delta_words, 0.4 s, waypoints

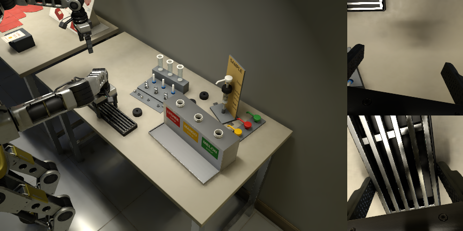R -315 1043 1047, 0 100 0, -71 0 -71, 87. L -412 822 1265, 0 100 0, -52 0 85, 110. Base. Camera 1062, 0 72 70, 100 0 0

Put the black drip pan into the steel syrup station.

R up 10 near 2 close 10 L up 8
